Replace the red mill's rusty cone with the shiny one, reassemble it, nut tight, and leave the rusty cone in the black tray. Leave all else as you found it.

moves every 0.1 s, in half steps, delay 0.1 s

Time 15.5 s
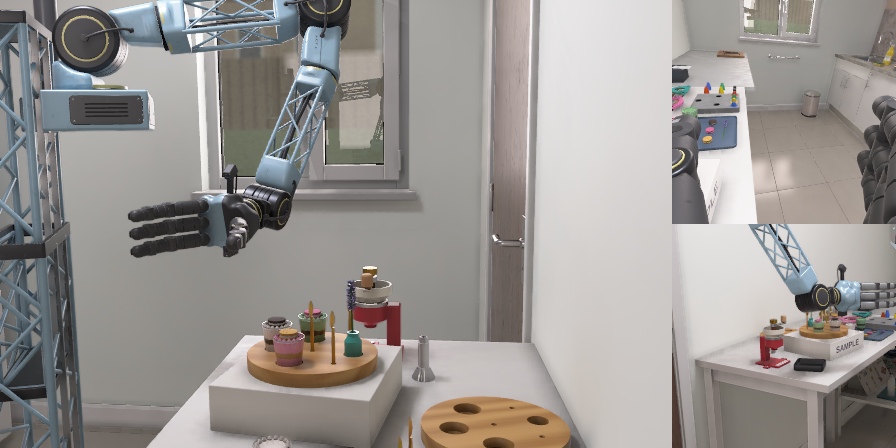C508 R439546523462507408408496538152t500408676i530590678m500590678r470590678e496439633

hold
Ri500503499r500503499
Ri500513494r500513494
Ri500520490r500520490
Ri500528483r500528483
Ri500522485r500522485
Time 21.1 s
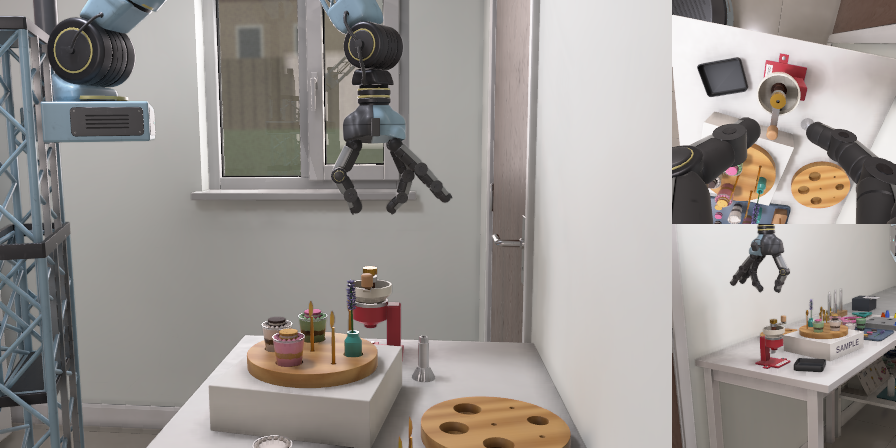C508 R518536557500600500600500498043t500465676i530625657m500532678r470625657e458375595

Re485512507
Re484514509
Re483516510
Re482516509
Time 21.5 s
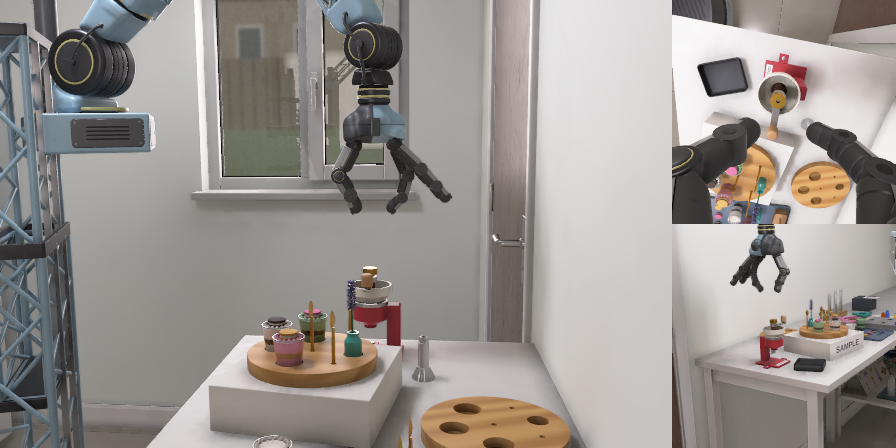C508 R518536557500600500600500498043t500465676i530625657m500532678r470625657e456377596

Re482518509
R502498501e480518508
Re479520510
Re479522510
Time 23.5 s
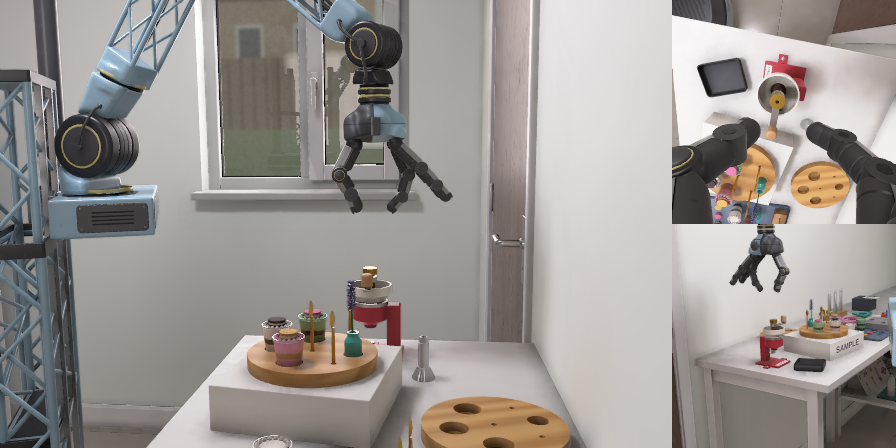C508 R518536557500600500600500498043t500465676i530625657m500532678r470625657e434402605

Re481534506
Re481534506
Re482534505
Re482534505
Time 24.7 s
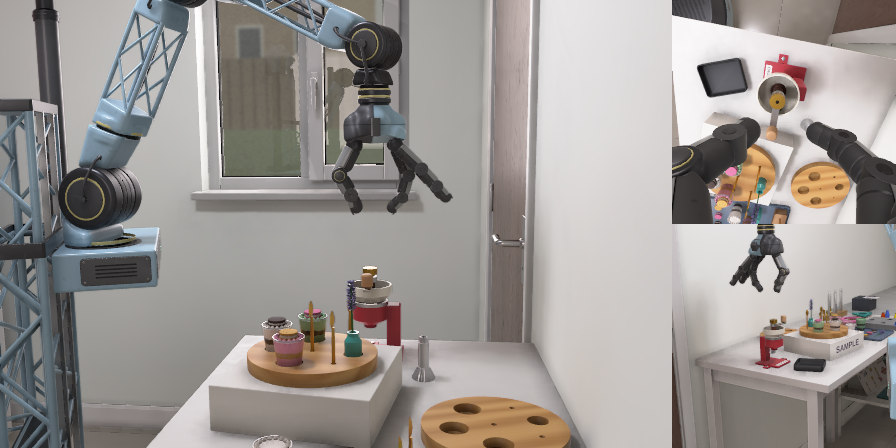C508 R518536557500600499600500498043t500465676i530625657m500532678r470625657e423424608

Re489534505
Re491530503
R502502501501498498500e492526502
Re493524500
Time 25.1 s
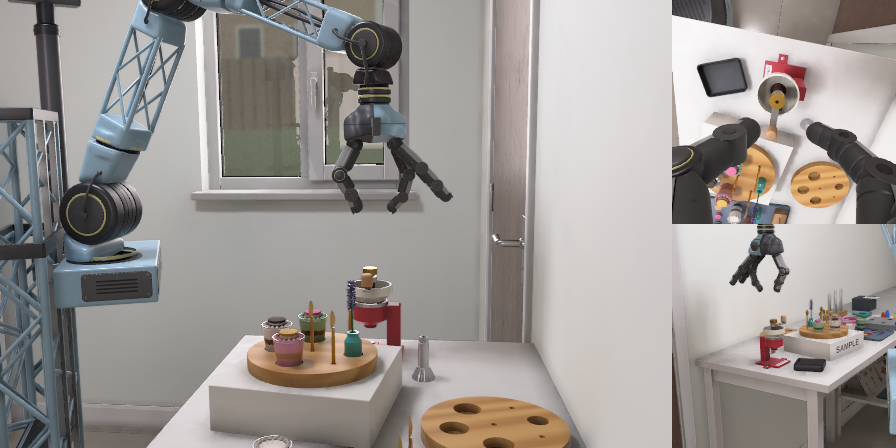C508 R518536557500600499600500498043t500465676i530625657m500532678r470625657e421430609

Re494522501
Re497522501
Re497520501
Re497518501
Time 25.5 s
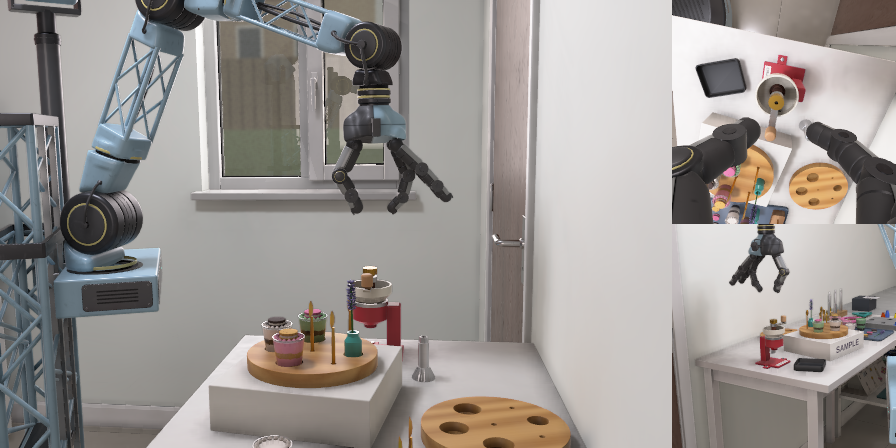C508 R518536557500600500600500499043t500465676i530625657m500532678r470625657e419435609

hold
Re498514499
hold
hold
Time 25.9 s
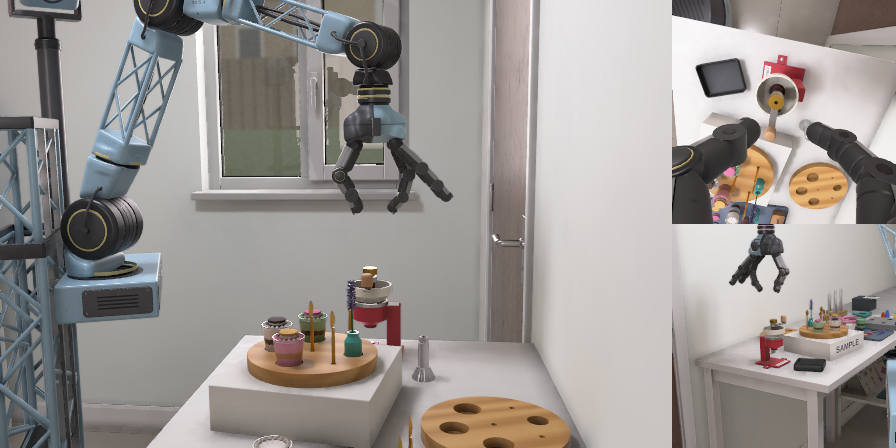C508 R518536557500600500600500499043t500465676i530625657m500532678r470625657e418438609

R500500500e500506500
hold
hold
hold
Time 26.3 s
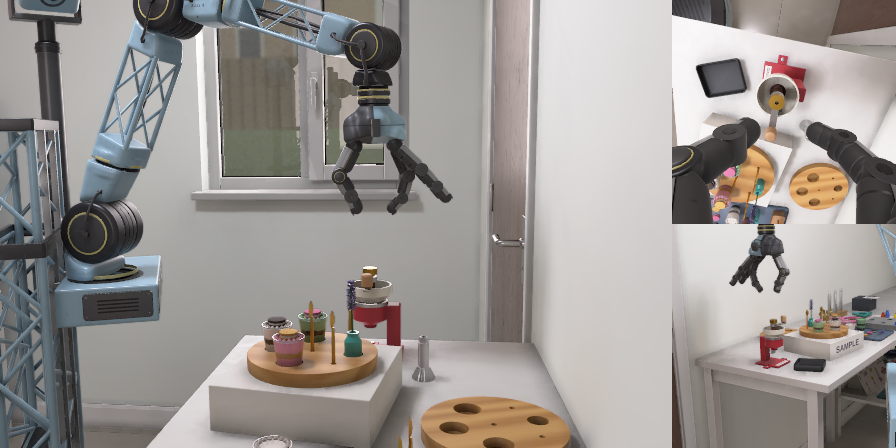C508 R518536557500600500600500499043t500465676i530625657m500532678r470625657e418440609

hold
R500500500
hold
Re500508500
Re497518501
Re497524501
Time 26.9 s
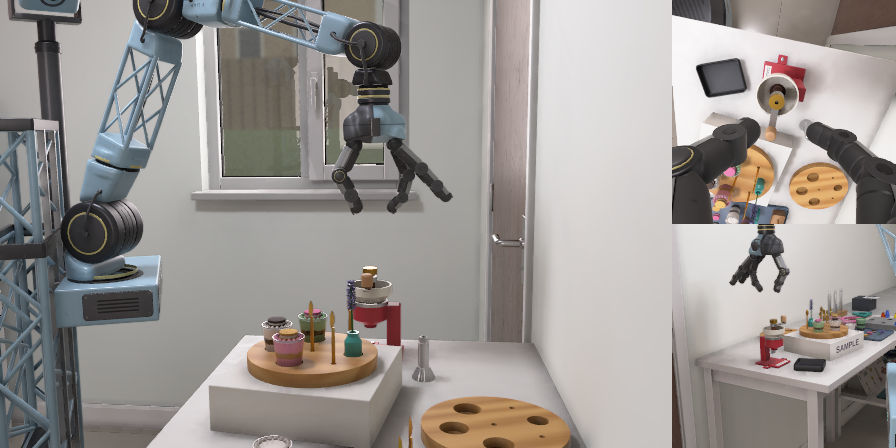C508 R518536557500600500600500499043t500465676i530625657m500532678r470625657e418441609

R500498500e496528499
Re496530499
Re494536501
Re494540501
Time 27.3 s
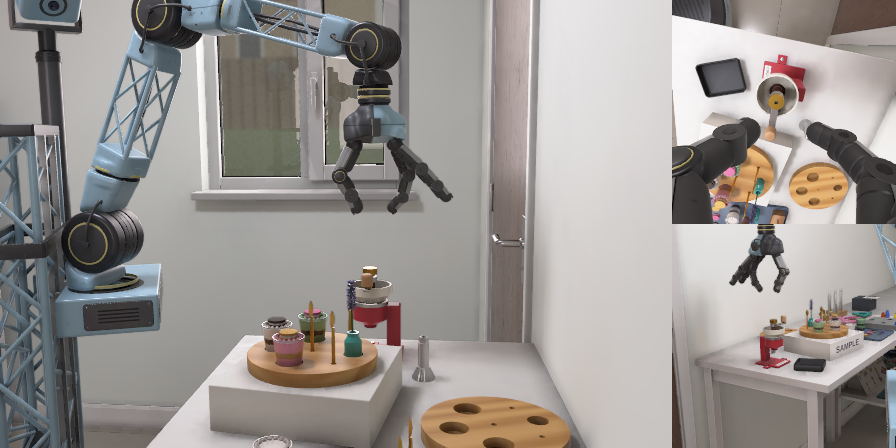C508 R518536557500600500600500499043t500465676i530625657m500532678r470625657e417445609

Re494542501
Re497542501
Re497542501
Re498544499
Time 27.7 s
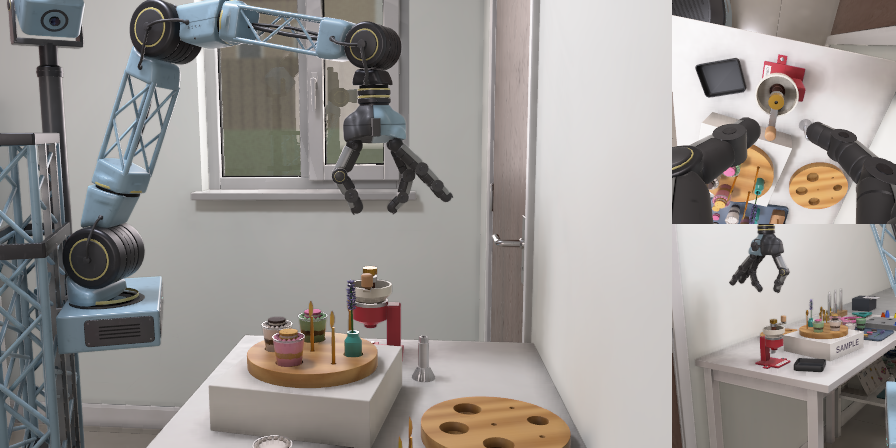C508 R518536557500600500600500498043t500465676i530625657m500532678r470625657e415453610

Re498542499
Re500540500
Re501534498
R500502500e501530498
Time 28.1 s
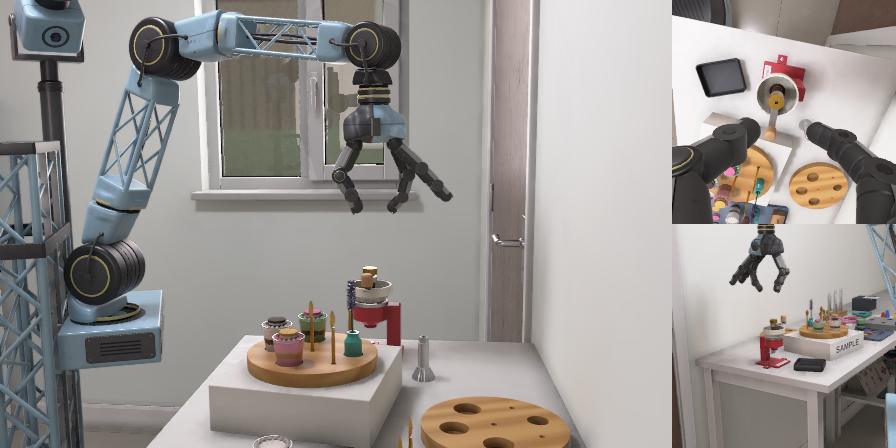C508 R518536557500600500600500498043t500465676i530625657m500532678r470625657e415462610

R500502500e501522498
Re503516499
hold
hold
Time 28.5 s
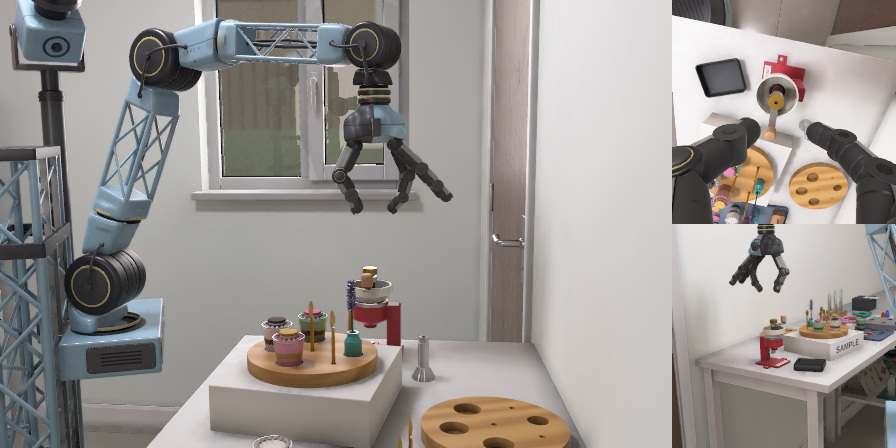C508 R518536557500600500600500498043t500465676i530625657m500532678r470625657e414467610

hold
R498510499502536501500
R498516496502572501500
R498520496501590503500
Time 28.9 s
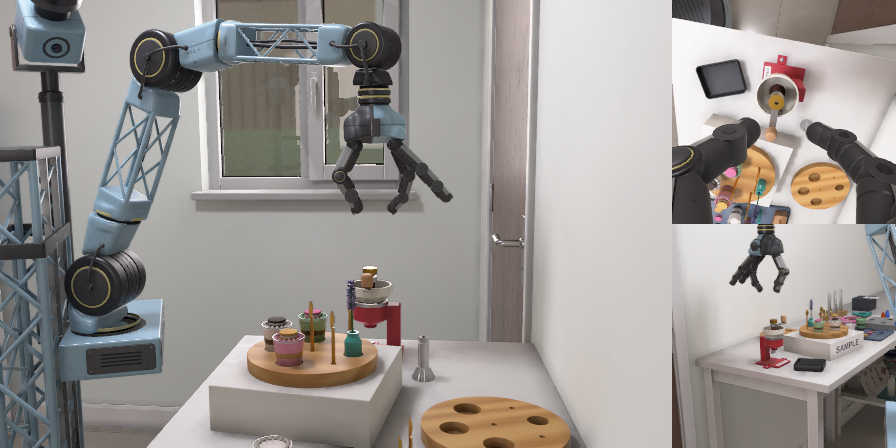C508 R518536557500600500600500490043t500465676i530625657m500532678r470625657e415467610

R497520498499590502500
R497520498500590500500
R496518495500590500500
R496518495502590501500
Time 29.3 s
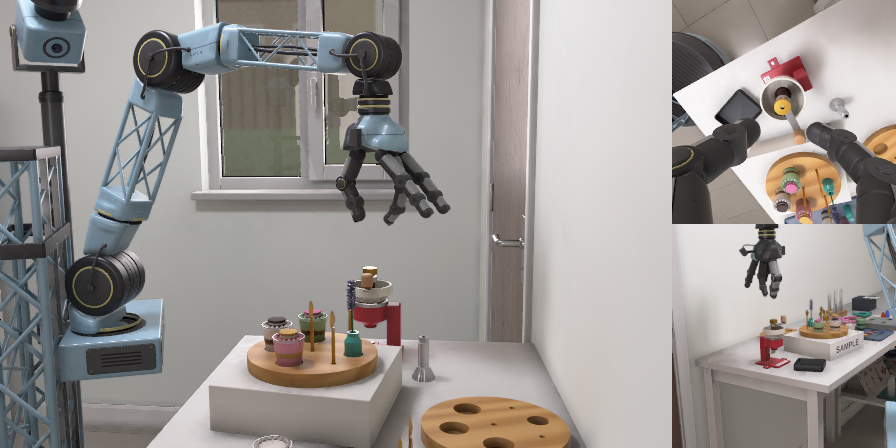C508 R517541556500600500568500427043t500465676i530625657m500532678r470625657e416467612

R498520499502588501500
R497520498500588500500
R498518496500590500500
R498520496500590500500
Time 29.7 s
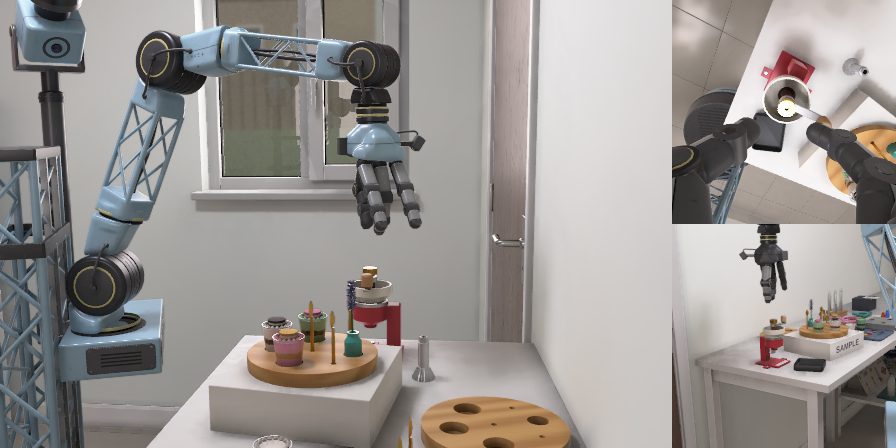C508 R516544555500600501519501402043t500465676i530625657m500532678r470625657e417468614

R498520496501590503500
R498518496501588503500
R498518496500588500500
R498520496500590500500
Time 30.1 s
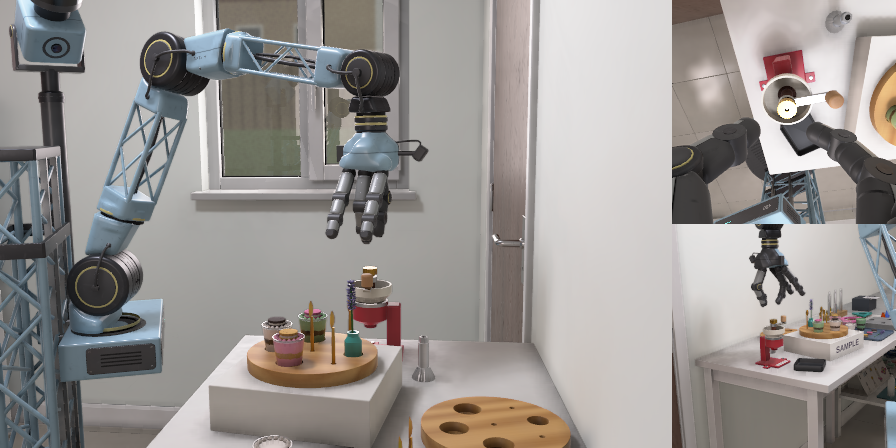C508 R516548555500600501456501410043t500465676i530625657m500532678r470625657e419468616

R497520498500590500500
R499520497501590503500
R497518498501590503500
R497520498500592500500
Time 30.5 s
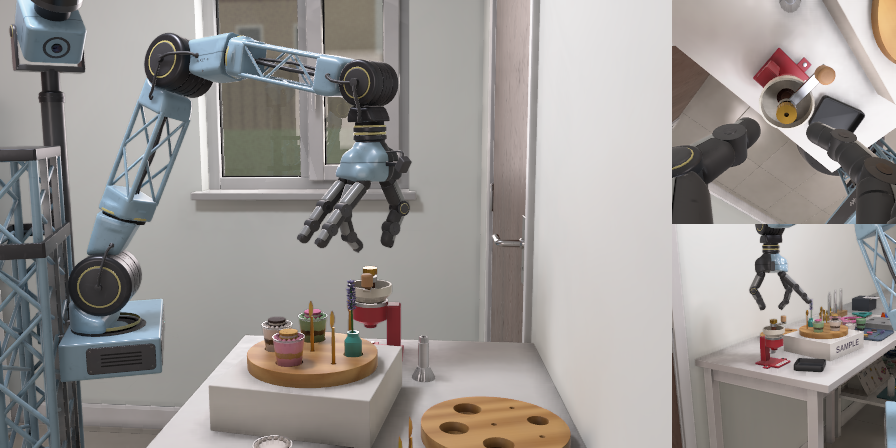C508 R516552554501600500411501455043t500465676i530625657m500532678r470625657e420469618

R498518496500578500500
R498508499500544500500
R499502497
R498500499500502500500
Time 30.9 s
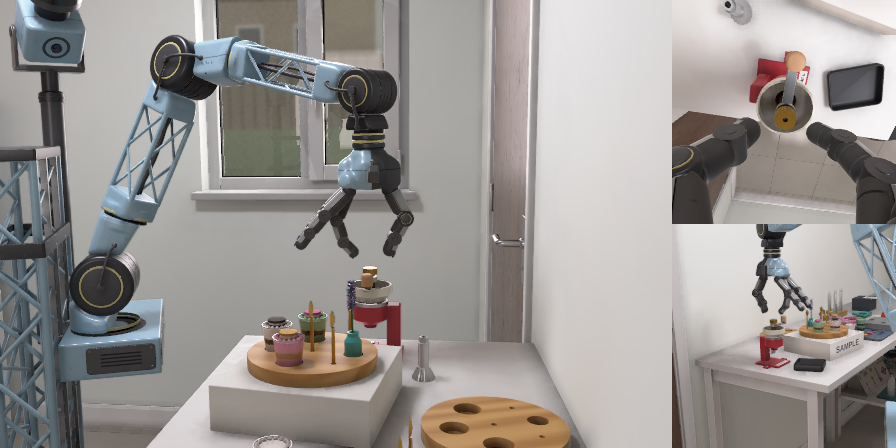C508 R515556553501600500400501505043t500465676i530625657m500532678r470625657e422470621

R500500500
hold
R499508502
R499528502
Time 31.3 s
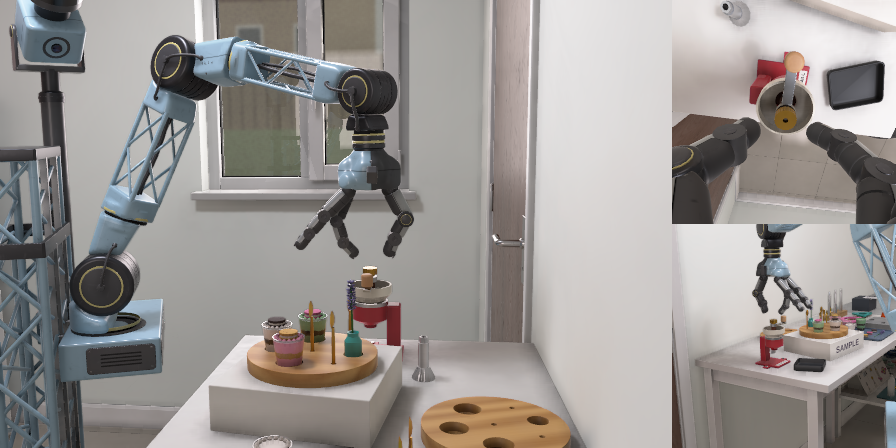C508 R515556553501600500400501507043t500465676i530625657m500532678r470625657e422470621

R499544504t500503500m500497500
R501542506t500506500m500493500
R501528503t500509500m500490500
R500514500t500511500m500489500
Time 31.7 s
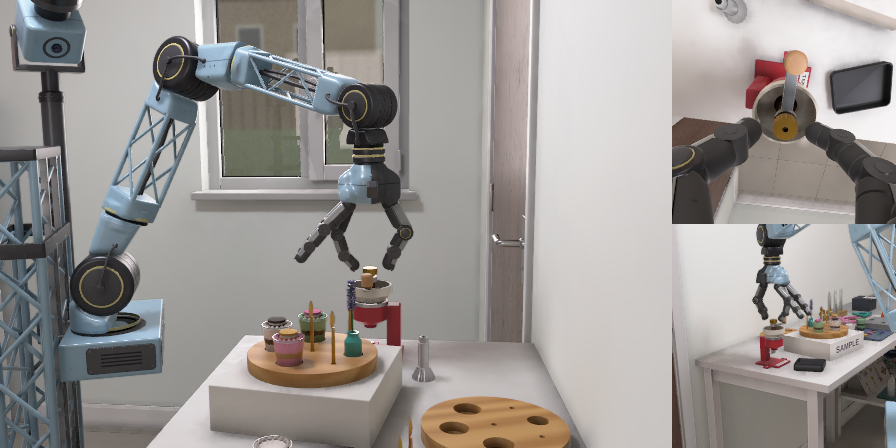C508 R515563554501600500400501506036t500469676i530625657m500528678r470625657e424470622

Rt500511500m500495500
Rt500505500m500499500
Rt500502499m500494498
Rt500512495i500495504m500476491r500495504
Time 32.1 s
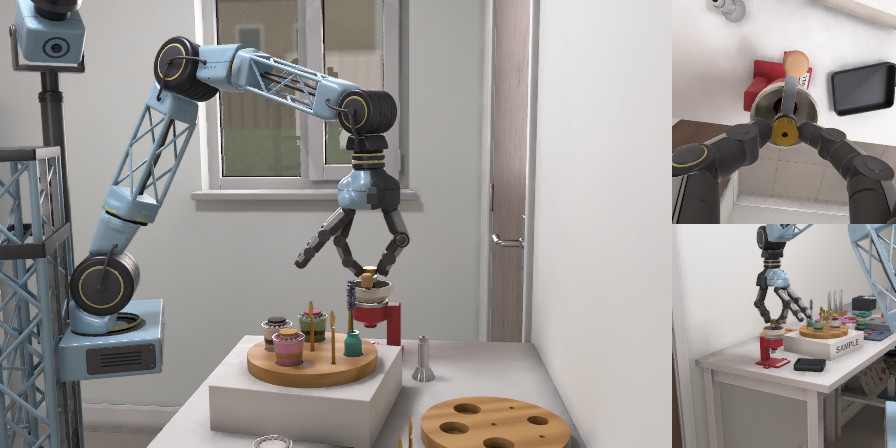C508 R515564554501600500400501506023t500477676i530625657m500523679r470625657e424470622

Rt500523490i500493506m500461481r500493506
R500500500500492500500t500529486i500493506m500455475r500493506
R500498500500470500500i500492506r500492506
R500498500500446500500i500492506m500457476r500492506
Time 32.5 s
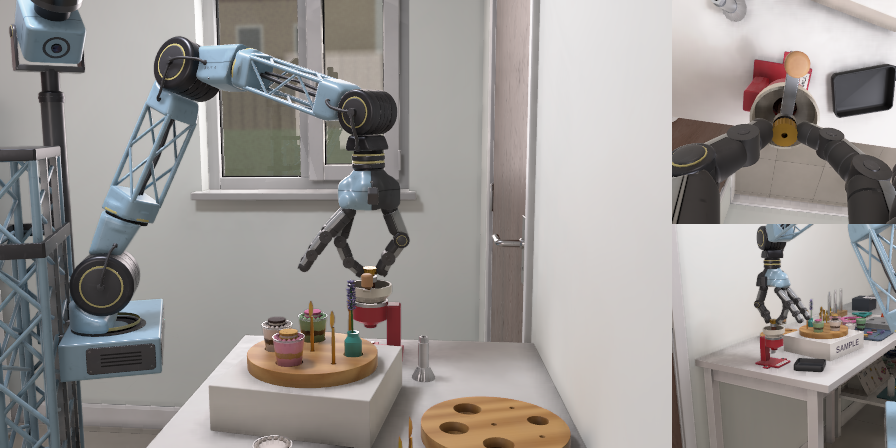C508 R515565554501600500400501502019t500478675i530618662m500520678r470618662e424470621

R500498500498426499500t500527487i500492506r500492506
R500498500498414499500t500524489i500492505m500462480r500492505
R500498500499408497500t500527487i500492505m500458477r500492505
R500498500501406498500t500527488i500492505r500492505
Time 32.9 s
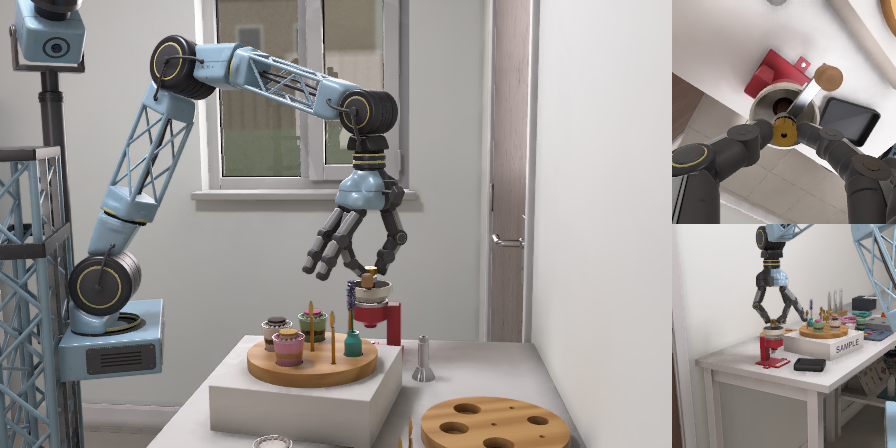C508 R515565554500600500413500451018t500478675i530608669m500520678r470608669e422470619

R500498500501406498500i500492505r500492505
R500498500500408500500i500492504m500459478r500492504
R500498500499408497500
R498498499499410497500
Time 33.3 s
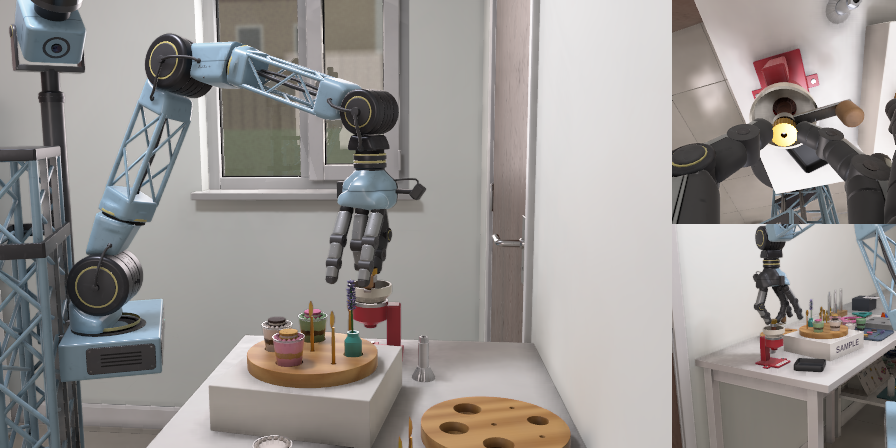C508 R515565554500600500462500408018t500478675i530599675m500520678r470599675e421469615

R498498499501410498500t500526488i500497501m500460479r500497501
R498498499500412500500
R498498499501412498500
R498498499501412498500t500525489m500462480
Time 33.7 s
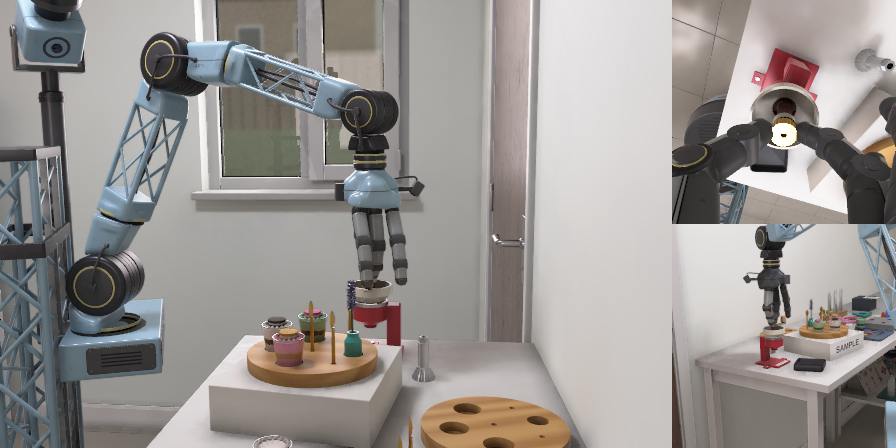C508 R515565554500600500532500405018t500478675i530595676m500520678r470595676e419468612

R498498499500412500500
R499498497500412500500
R499498497500412500500
R499498497501412498500
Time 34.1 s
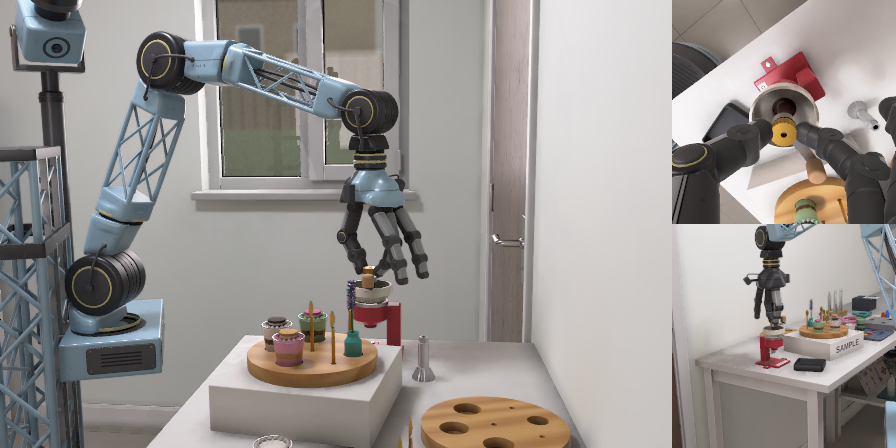C508 R515565554499600500577501437018t500478675i530595676m500520678r470595676e418468610

R499498497499412497500
R499498497498414499500
R499498497500416500500
R499498497500420500500e501504496
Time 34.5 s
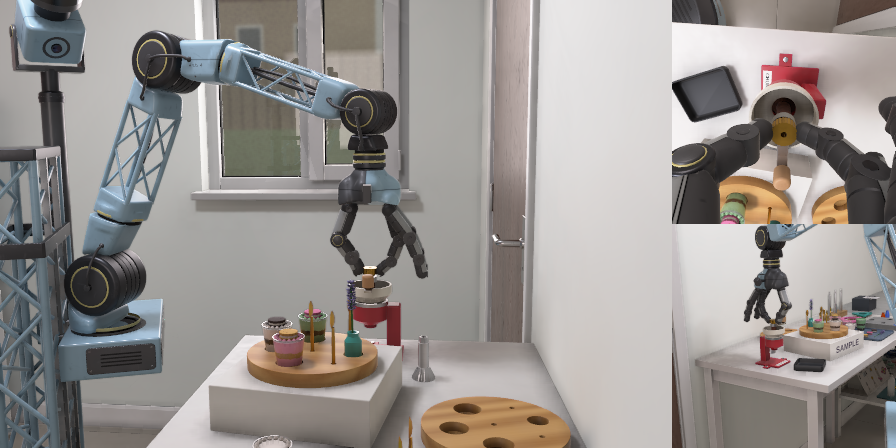C508 R515564555500600500600500494018t500478675i530595676m500520678r470595676e416468608

R499498497500422500500
R501498498498422499500e502502501
R502498497500422500500
R501498498498424499500e502500501
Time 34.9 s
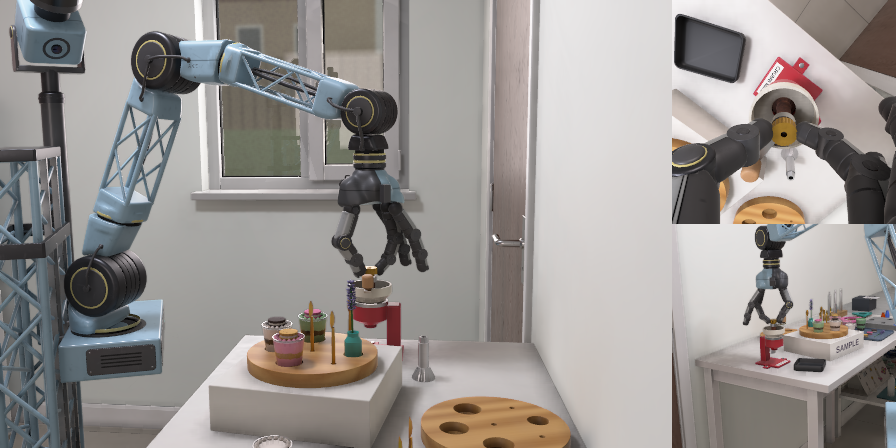C508 R515564554499600500588501548018t500478675i530595676m500520678r470595676e416468607

R502498497501424498500m500463481
R501498498499424497500e501500503
R502498497498424499500
R501498498498424499500e502500504
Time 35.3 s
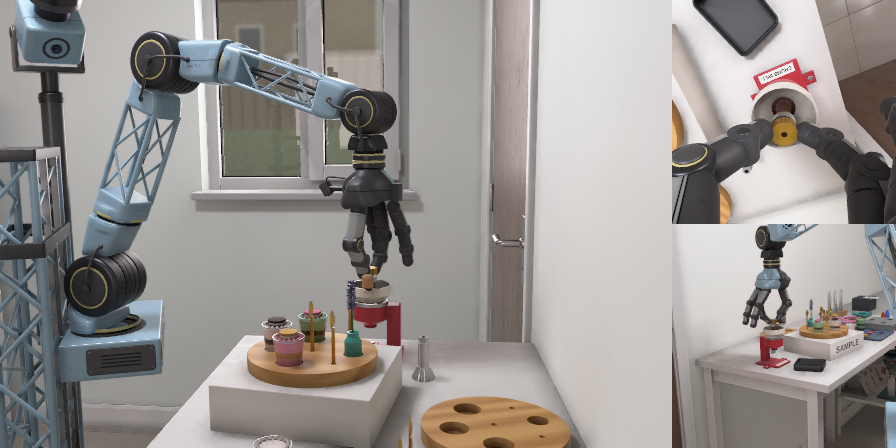C508 R515564554500600500550500587018t500478675i530595676m500520678r470595676e416468607

R502498497500424500500
R503498499500424500500
R503498499498424499500e501500503
R503498499499424497500
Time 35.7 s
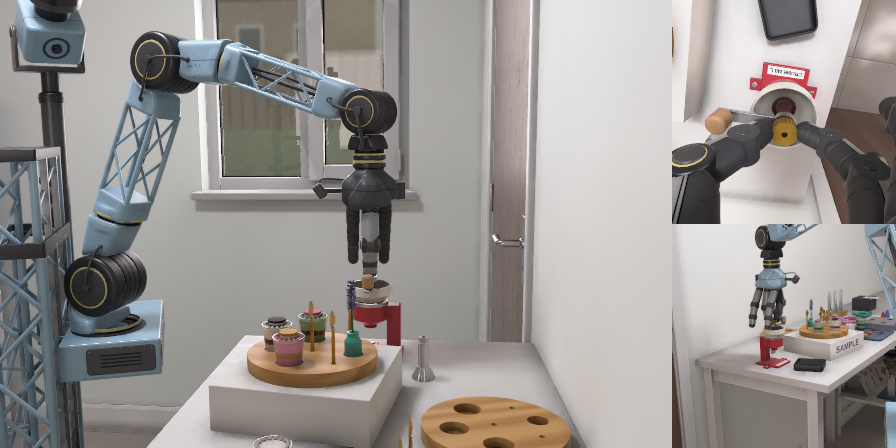C508 R515564554499600500498500600018t500478675i530595676m500520678r470595676e416468607

R503498499499422497500t500523489m500463481e502500504
R503498499500422500500t500523490
R502498501498424499500m500464482e502500504
R502498501498428499500t500512496m500481493
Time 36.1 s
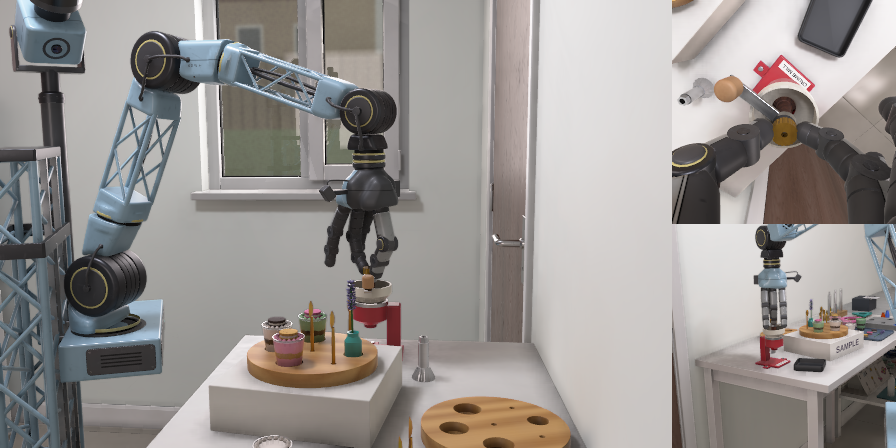C508 R515564554500600500445500584018t500479675i530595676m500520678r470595676e416468607

R502498501499438497500t500501500m500499500
R502498501500462500500t500500499m500501500
Rt500499500
R502500501500498500500m500500499
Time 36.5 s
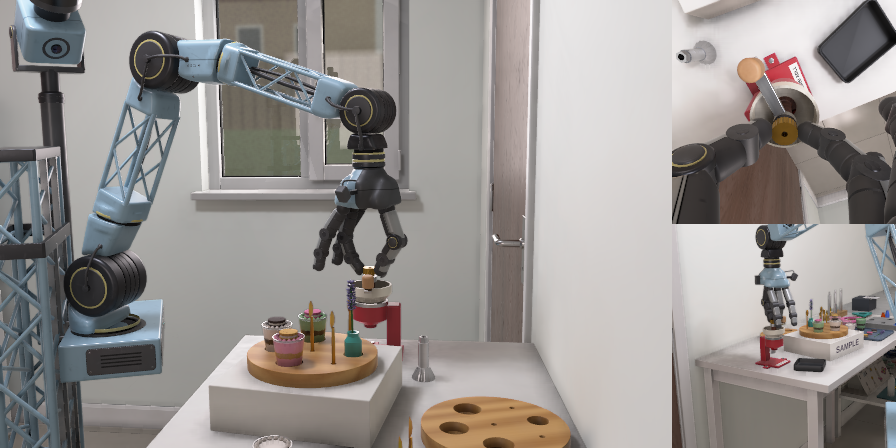C508 R515564554500600500419500559023t500477676i530595676m500523679r470595676e415468607

Rt500499500
Rt500495499i500502499m500504499r500502499
Rt500491500i500515492m500507500r500515492
Rt500493500i500517491m500507500r500517491
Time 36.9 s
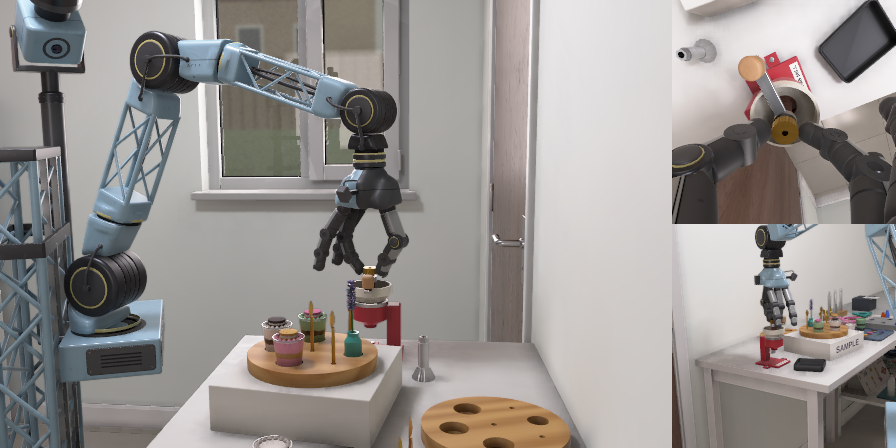C508 R515564554500600500419500559027t500474675i530596676m500525678r470596676e415468607

Rt500496500i500516490m500503500r500516490
R500500500500508500500t500499500i500515489r500515489
R500500500500530500500i500513490m500499500r500513490
R500500500500552500500i500509493r500509493
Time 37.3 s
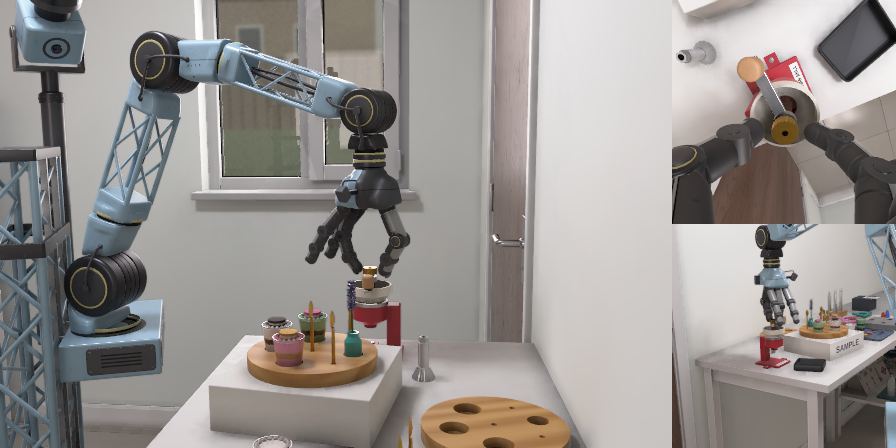C508 R515564554500600500424500566037t500469675i530619661m500529678r470619661e416468607

R500500500500572500500i500505496r500505496
R500500500499584502500
R500500500501588503500e510502517
R500500500502588501500r500501499
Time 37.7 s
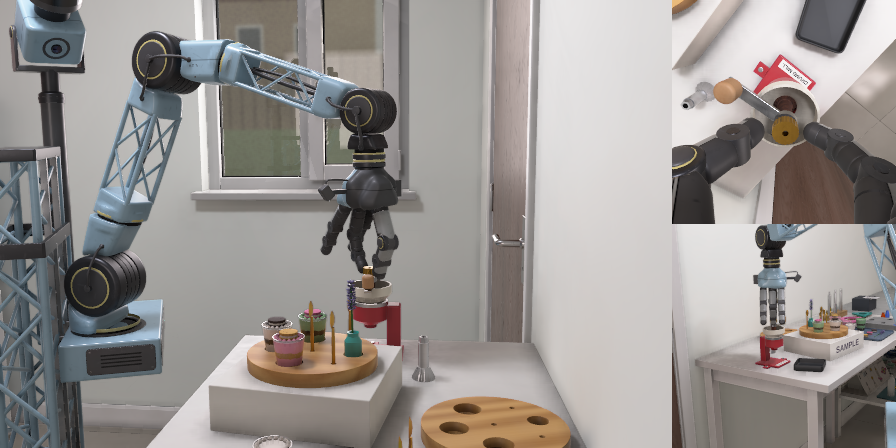C508 R515564554500600499464501593036t500469675i530624657m500529678r470624657e416468608

R500500500500588500500
R498500499499588502500
R500500500502588501500
R502500501502588501500
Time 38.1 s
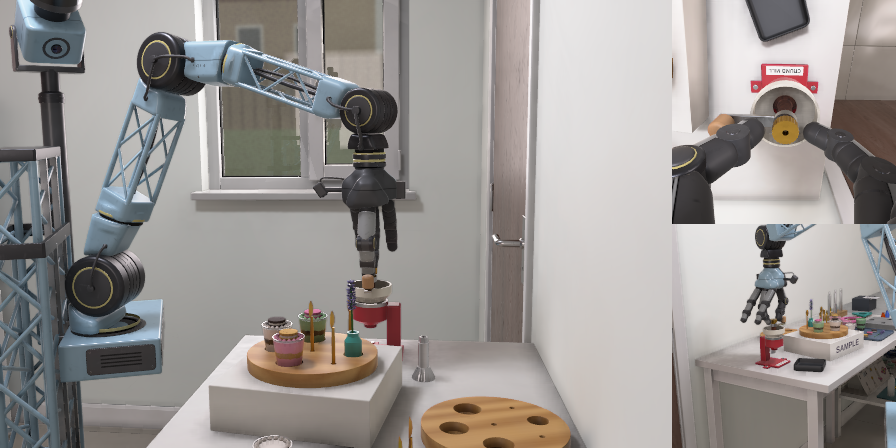C508 R515564554500600499526501597036t500469675i530624657m500529678r470625657e418469611

R500498500500590500500
R499500502499590502500
R497500501501592503500
R500500500502592501500
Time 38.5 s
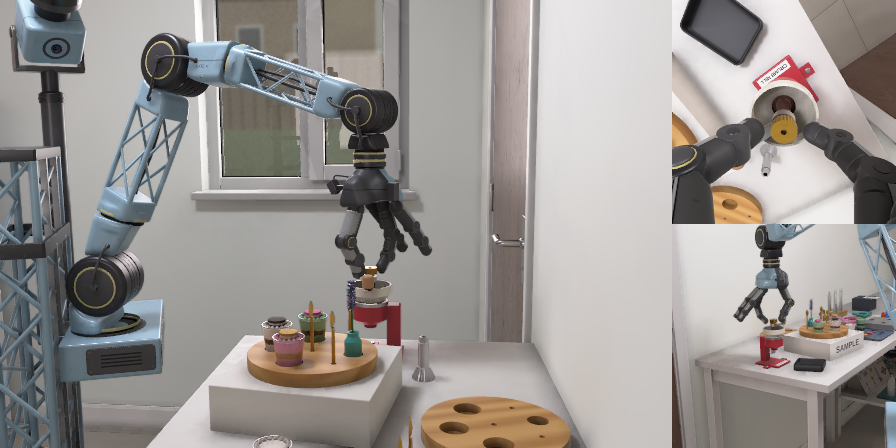C508 R515564554499600500579501562036t500469675i530624657m500529678r470625657e419469613

R500498500500592500500e511504520
R498498499500590500500
R502500501500590500500
R501500498499592502500
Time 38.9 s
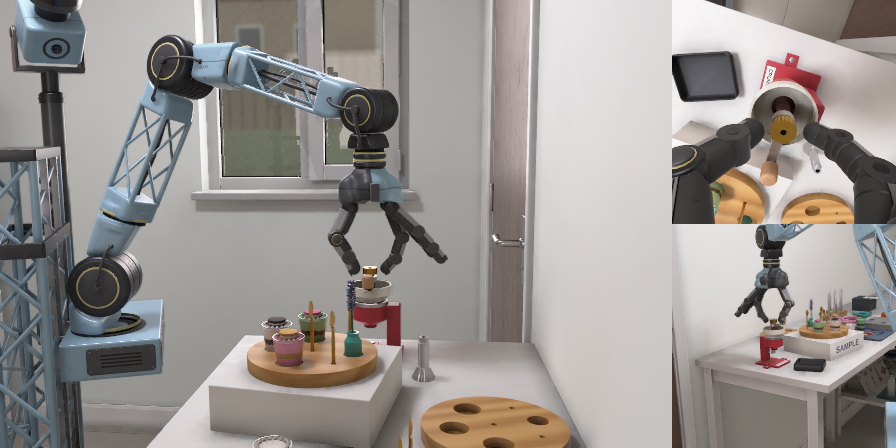C508 R515564554500600500600500493036t500469675i530624657m500529678r470625657e422470618

R500500500502592501500
R499500502502592501500
R498500499500590500500
R502500501499590502500
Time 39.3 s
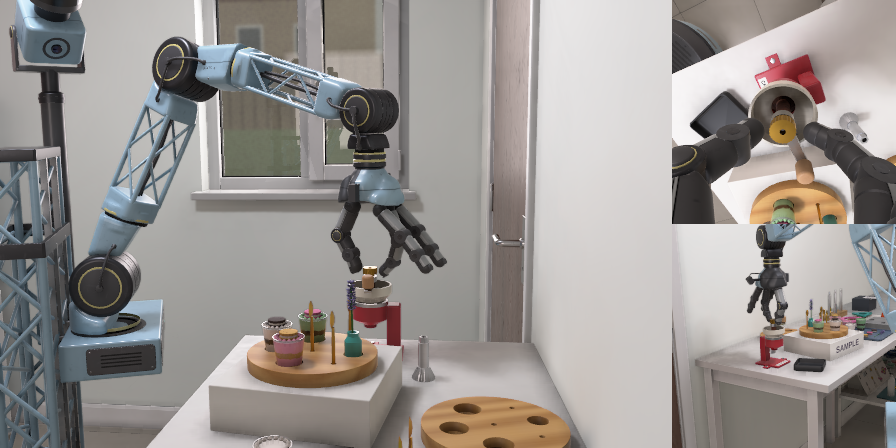C508 R515564554500600501579501439036t500469675i530624657m500529678r470625657e423471620

R502500501502592501500e517508524
R500500500502592501500
R499500502500592500500
R500500500499594502500
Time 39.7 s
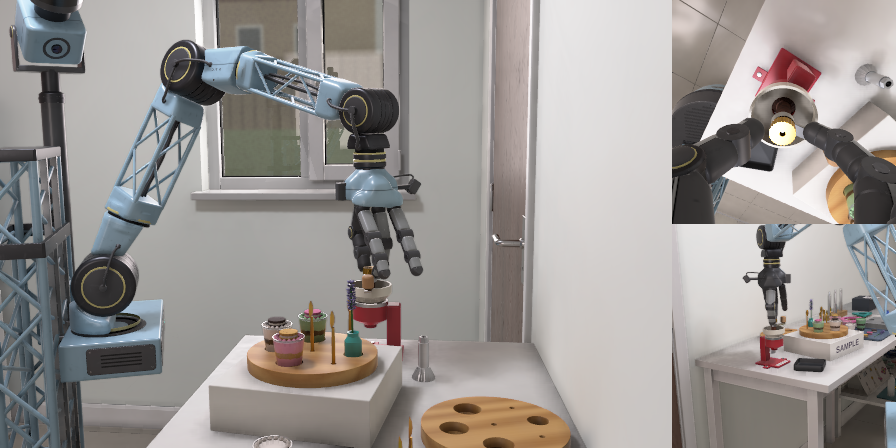C508 R515564554500600501526501403036t500469675i530624657m500529678r470625657e426472624

R500500500501594503500
R501500498502594501500
R499498497500594500500e522514532
R500500500500596500500
